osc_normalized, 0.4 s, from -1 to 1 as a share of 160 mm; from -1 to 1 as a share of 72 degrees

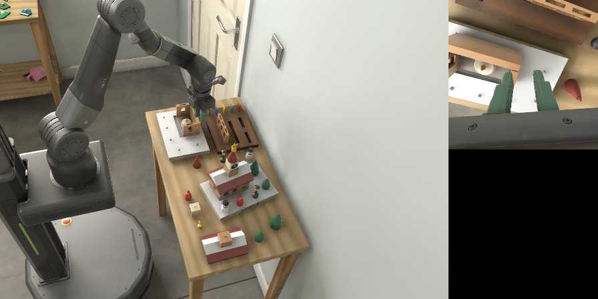R 532 116 127, 0 0 -100, 38 -93 0, 25. Base. Camera 210 -938 1273, 24 59 -77, 95 -30 7

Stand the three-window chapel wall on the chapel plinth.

[0.234, -0.069, -0.008, 0.001, -0.004, 0.539, 0.55, 0.000, 0.000, 0.000]
